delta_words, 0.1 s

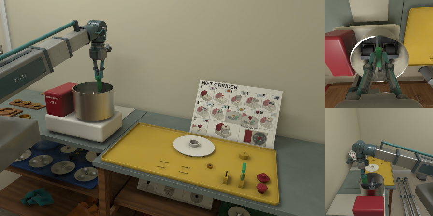R -299 359 1307, 0 100 0, 94 0 -34, 12. Base. Camera 654, 2 37 93, 100 -5 0

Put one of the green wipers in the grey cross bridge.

R down 3 near 1 close 12
